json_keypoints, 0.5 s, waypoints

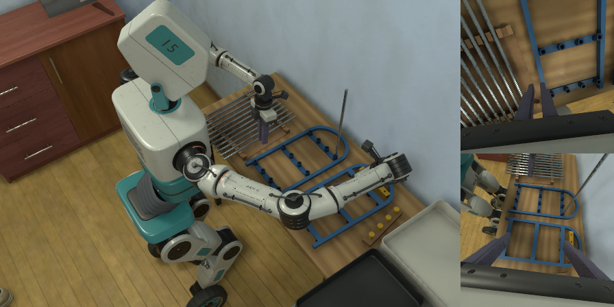R 477 -444 961, 2 54 -84, 100 -4 0, 128. L 418 -22 797, -11 -10 -99, -11 -99 12, 15. Base. Camera -246 -1008 2189, 29 56 -78, 84 -54 -8
{"right": {"points": [474.1, -509.0, 1062.1, 403.0, -440.6, 961.5, 550.8, -447.1, 961.4]}, "left": {"points": [431.2, -9.8, 915.7, 415.7, -39.4, 799.1, 419.7, -4.9, 795.1]}, "base": [0.0, 0.0, 0.000]}

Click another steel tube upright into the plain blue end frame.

{"right": {"points": [474.0, -509.1, 1062.0, 402.9, -440.7, 961.4, 550.7, -447.2, 961.2]}, "left": {"points": [414.3, 29.1, 890.5, 365.4, 9.0, 781.4, 363.7, 43.9, 781.3]}, "base": [0.0, 0.1, 0.000]}
